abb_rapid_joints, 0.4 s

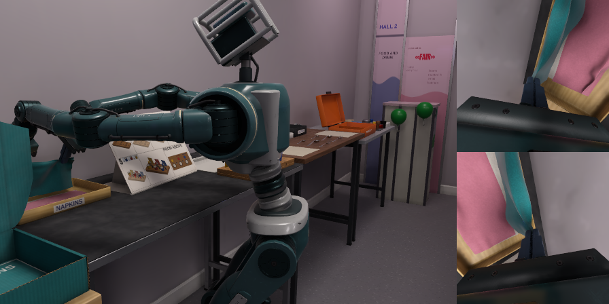R joints 99 -2 -110 49 -104 70 -14, 680 -30 973, 53 -19 -83, 78 -27 56, 2. L joints 87 16 -78 43 -104 61 98, 740 133 988, 53 -20 -82, -77 27 -57, 2. Torso joints 370. Base. Camera -194 1153 1263, 23 -96 -19, -97 -23 0
T_ROB_R: MoveAbsJ [98.7,-2.0,-109.8,49.2,-103.8,69.9,-14.0], vmax, fine, tool0;
T_ROB_R: g_MoveTo 2.1;
T_ROB_L: MoveAbsJ [87.1,15.6,-78.3,43.2,-103.7,60.8,98.1], vmax, fine, tool0;
T_ROB_L: g_MoveTo 1.7;
Set_torso [369.9];
Set_base [0.0,0.0,0.0];

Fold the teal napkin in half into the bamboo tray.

T_ROB_R: MoveAbsJ [97.6,-0.8,-109.8,52.7,-103.5,70.0,-11.6], vmax, fine, tool0;
T_ROB_R: g_MoveTo 0.0;
T_ROB_L: MoveAbsJ [85.5,18.1,-79.3,48.0,-104.3,62.2,100.6], vmax, fine, tool0;
T_ROB_L: g_MoveTo 0.0;
